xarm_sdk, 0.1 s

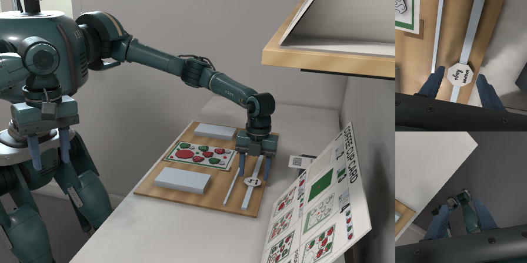R 350 -240 220, -1 0 -100, -34 -94 1, 45. L 593 242 41, 0 0 -100, 97 26 0, 58. Base. Camera 952 -687 588, -47 79 -39, 85 52 3
right.set_servo_cartesian([349.9, -240.5, 219.7, 179.7, 0.5, -19.7])
right.set_gripper_position(348)
left.set_servo_cartesian([592.7, 242.1, 41.1, 180.0, 0.1, 104.8])
left.set_gripper_position(450)
base.move(0.0, 0.0, 0.0)

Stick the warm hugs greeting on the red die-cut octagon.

left.set_servo_cartesian([592.6, 242.2, 38.0, 180.0, 0.0, 104.8])
